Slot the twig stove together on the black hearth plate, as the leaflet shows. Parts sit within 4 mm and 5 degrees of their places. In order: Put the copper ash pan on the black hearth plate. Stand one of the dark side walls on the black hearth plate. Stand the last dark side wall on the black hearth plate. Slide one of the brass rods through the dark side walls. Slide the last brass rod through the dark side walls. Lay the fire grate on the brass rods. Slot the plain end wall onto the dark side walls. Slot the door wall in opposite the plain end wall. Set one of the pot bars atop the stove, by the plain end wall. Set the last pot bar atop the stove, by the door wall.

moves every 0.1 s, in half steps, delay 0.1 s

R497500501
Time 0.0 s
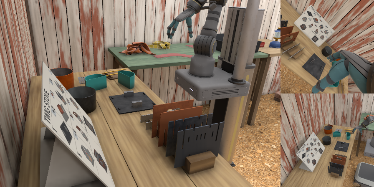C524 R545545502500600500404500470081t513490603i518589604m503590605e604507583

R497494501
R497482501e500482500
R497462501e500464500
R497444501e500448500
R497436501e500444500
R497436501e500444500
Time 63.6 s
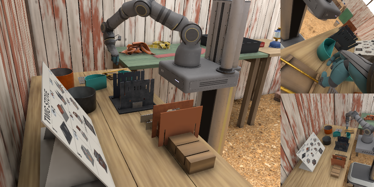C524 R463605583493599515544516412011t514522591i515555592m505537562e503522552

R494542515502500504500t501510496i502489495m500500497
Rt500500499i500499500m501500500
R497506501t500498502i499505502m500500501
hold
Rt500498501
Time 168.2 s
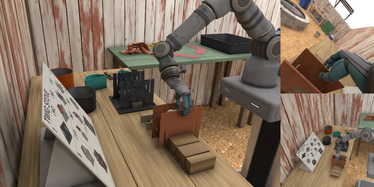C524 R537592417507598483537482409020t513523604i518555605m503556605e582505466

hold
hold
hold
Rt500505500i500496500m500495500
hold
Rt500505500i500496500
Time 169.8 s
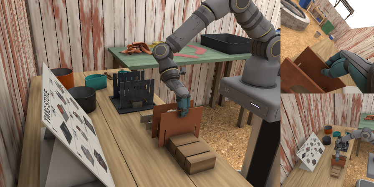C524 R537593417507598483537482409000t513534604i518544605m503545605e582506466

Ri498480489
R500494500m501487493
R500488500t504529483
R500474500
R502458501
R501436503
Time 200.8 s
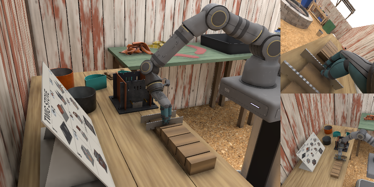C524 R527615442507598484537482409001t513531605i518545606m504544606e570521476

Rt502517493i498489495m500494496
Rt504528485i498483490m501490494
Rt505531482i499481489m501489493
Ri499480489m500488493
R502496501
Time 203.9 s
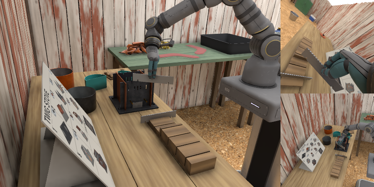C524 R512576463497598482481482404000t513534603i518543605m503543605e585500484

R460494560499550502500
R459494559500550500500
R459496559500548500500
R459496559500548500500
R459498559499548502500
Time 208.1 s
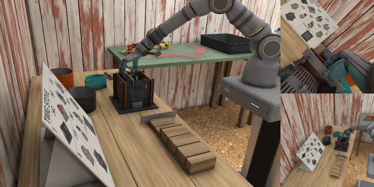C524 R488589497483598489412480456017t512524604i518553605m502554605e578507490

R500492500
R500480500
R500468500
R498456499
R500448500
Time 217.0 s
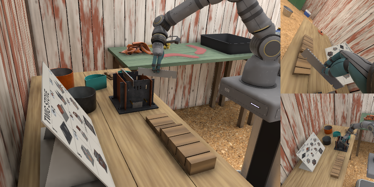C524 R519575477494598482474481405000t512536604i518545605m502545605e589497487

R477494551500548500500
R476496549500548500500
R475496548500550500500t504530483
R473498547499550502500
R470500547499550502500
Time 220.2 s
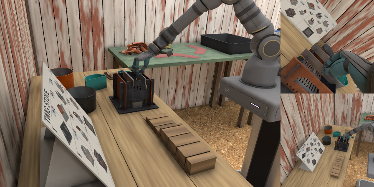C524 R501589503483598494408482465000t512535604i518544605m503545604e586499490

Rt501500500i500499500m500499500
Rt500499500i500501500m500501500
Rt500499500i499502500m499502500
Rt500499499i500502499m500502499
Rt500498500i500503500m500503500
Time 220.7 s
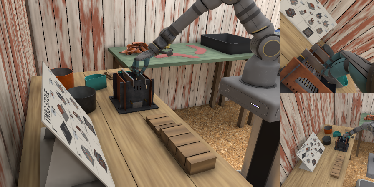C524 R501589503483598494408482465002t512532604i518547605m503547605e587499490

Rt500491500i500508500m500507500
Rt500492500
Rt500494500i499504500
Rt500498500
R500498500
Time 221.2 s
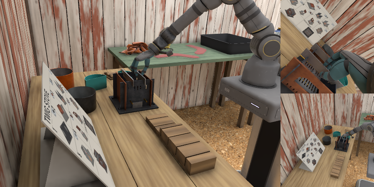C524 R501589503483598494408482465017t512525604i518554605m503554605e586499490

R500492500
R500482500
R500468500
R500456500
R498448499
R498450499
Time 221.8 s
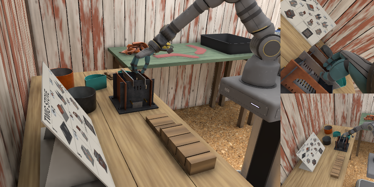C524 R501584503483598494408482465017t512524604i517553605m503554605e589496489

R500460500
R500472500
hold
hold
hold
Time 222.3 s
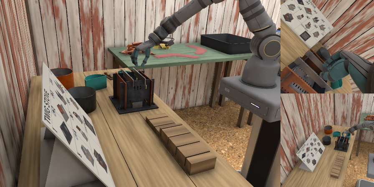C524 R501577502483598494408482465017t512524604i517553605m503554605e592495488

hold
R517476498t500497500i500504500m500503500
R539450497t500492500i500509500m500508500
R575424495t500486500i500514500m500513500
R604412493t500485500i500515500m500515500
R616414491
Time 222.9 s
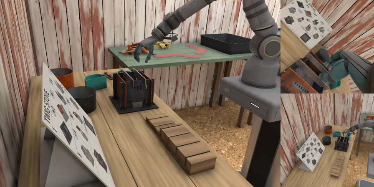C524 R508569502482598494408481465036t512515605i517564605m503564605e603488487

R614428490
R590460492
R563490495
R533506499
hold
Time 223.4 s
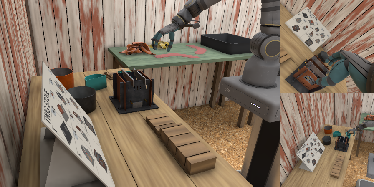C524 R527559501482598494408481465052t512507605i517572605m503572605e623483486

R503504499
hold
hold
hold
hold
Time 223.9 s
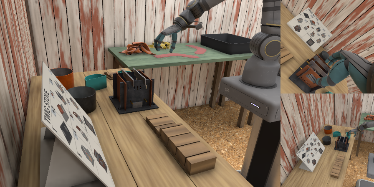C524 R528559500482598494408482465052t512507605i517572605m503572605e623483486

hold
hold
hold
hold
hold
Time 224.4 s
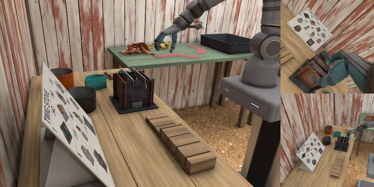C524 R528559500483598494408482465052t512507605i517572605m503572605e623483486

done
